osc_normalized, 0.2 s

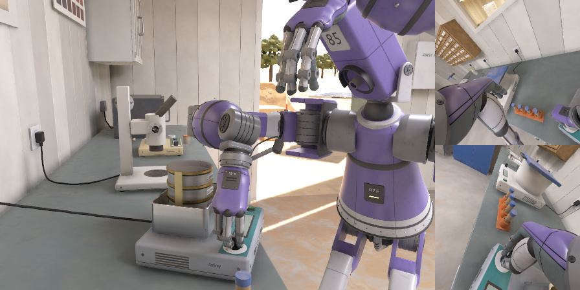R 519 -157 83, -16 -6 -99, 92 35 -17, 5, tips 14 37 124, 22 56 126, 3 58 125, -12 50 121. L 534 -39 384, 0 0 -100, -100 0 0, 96, tips 15 12 123, 21 -106 124, 4 -106 125, -13 -107 122. Camera 1027 161 394, -79 -57 -20, -59 81 1

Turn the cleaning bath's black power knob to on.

[0.009, -0.001, 0.006, 0.009, -0.003, -0.229, 1.00, 0.000, 0.000, 0.000, 0.000, 0.000, 0.000, 0.000, 0.000, 0.000, 0.000, 0.000, 0.000, 0.000, 0.000, 0.000, 0.000, 0.000, 0.000, -1.00, 0.000, 0.000, 0.000, 0.000, 0.000, 0.000, 0.000, 0.000, 0.000, 0.000, 0.000, 0.000]
